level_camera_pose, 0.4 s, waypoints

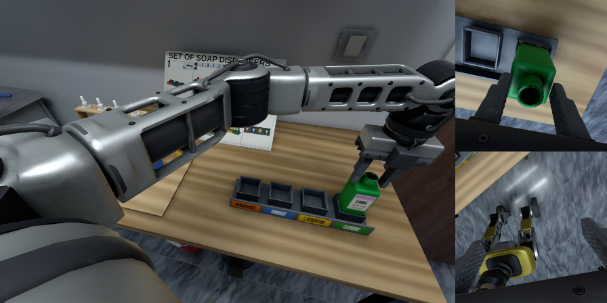R 331 26 5, 0 100 0, 80 0 -60, 110. L 308 332 279, 0 100 0, 97 0 -24, 45. Base. Head 37 42. Camera 470, 0 67 74, 100 0 0
R583507251500600500580500440110 L577583320500600500597500476045 B500500500 E500500

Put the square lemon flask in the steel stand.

L577581320500600500597500476045 E499499
